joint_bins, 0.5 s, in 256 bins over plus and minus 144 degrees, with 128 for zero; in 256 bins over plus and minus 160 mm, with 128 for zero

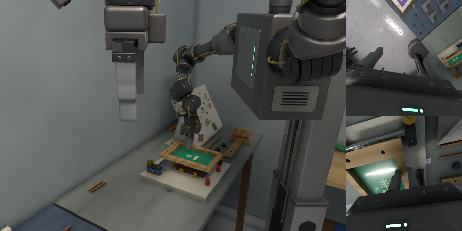R joints 61 52 -114 127 -59 -42 8, 267 -317 104, 0 0 -100, -51 -86 0, 19. L joints -15 139 16 104 -69 44 127, 428 477 587, 0 0 -100, 0 -100 0, 110. Torso joints 929. Base. Camera 381 856 703, -3 -93 -36, -100 2 2

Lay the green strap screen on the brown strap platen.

127 128 128 127 129 128 127 0 128 128 128 128 128 128 128 255 128 128 128 128
